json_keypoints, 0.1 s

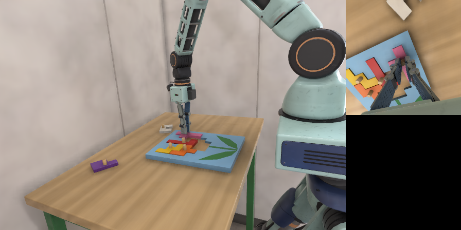R 458 -168 867, 0 1 -100, -15 -99 -1, 12. Base. Camera 80 633 1196, 46 -84 -29, -89 -45 -8
{"arm": {"points": [458.4, -168.5, 986.7, 460.8, -152.1, 866.8, 456.1, -183.5, 866.6]}, "base": [0.0, 0.0, 0.000]}

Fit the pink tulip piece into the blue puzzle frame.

{"arm": {"points": [458.3, -169.5, 983.7, 460.4, -155.5, 863.7, 456.4, -182.1, 863.6]}, "base": [-0.2, -0.2, 0.000]}
